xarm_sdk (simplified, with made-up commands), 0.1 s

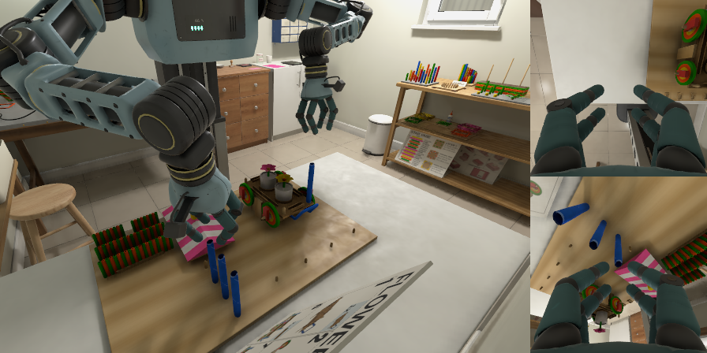R 497 -226 124, -19 18 -97, -72 -70 1, 23, tips 18 -20 131, 19 20 131, -19 19 131, -19 -19 131. L 325 199 161, 17 -1 -99, -1 -100 0, 38, tips 19 27 131, 19 -27 131, -19 -27 131, -19 27 131. Base. Camera 829 -360 429, -69 51 -51, 59 80 0
right.set_servo_cartesian([496.7, -226.2, 124.2, 179.7, 15.1, -46.0])
right.set_gripper_position(177)
right.move_thumb(18.1, -19.6, 131.1)
right.move_index(18.6, 19.8, 131.4)
right.move_middle(-18.6, 18.8, 131.1)
right.move_ring(-18.6, -18.7, 131.3)
left.set_servo_cartesian([324.6, 199.4, 161.2, 179.7, -9.8, -0.6])
left.set_gripper_position(288)
left.move_thumb(19.0, 27.1, 131.1)
left.move_index(18.6, -27.0, 131.3)
left.move_middle(-18.6, -27.2, 130.7)
left.move_ring(-18.6, 26.9, 131.0)
base.move(0.0, 0.0, 0.0)

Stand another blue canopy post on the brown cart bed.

right.set_servo_cartesian([496.9, -226.1, 111.1, 180.0, 15.1, -45.9])
right.set_gripper_position(176)
right.move_thumb(18.1, -20.2, 131.1)
right.move_index(18.6, 20.1, 131.4)
right.move_middle(-18.6, 18.2, 131.0)
right.move_ring(-18.6, -19.0, 131.4)
left.set_servo_cartesian([324.8, 199.5, 161.1, 179.7, -9.8, -0.6])
left.move_thumb(19.0, 26.3, 131.2)
left.move_index(18.6, -26.9, 131.3)
left.move_middle(-18.6, -26.4, 130.7)
left.move_ring(-18.6, 26.9, 130.9)
base.move(-0.1, 0.1, 0.0)
